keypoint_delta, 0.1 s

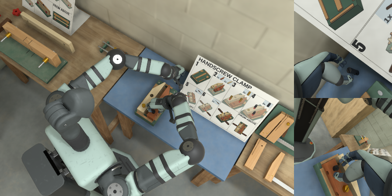R 43 1250 488, -1 100 2, -96 -1 28, 29, tips 12 19 104, 20 60 105, 5 61 105, -8 34 55. L 172 1302 702, 0 100 0, -62 0 -78, 35, tips 13 -15 104, 20 -63 105, 6 -63 106, -8 -34 55. Base. Camera 2215, 0 91 41, 100 0 0

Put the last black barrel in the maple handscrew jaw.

R524491471500501507497497523t500500500i500499500m500500500r500500500 L501510498503500506497500497t500499500i500502500m500502500r500500501 B500500500
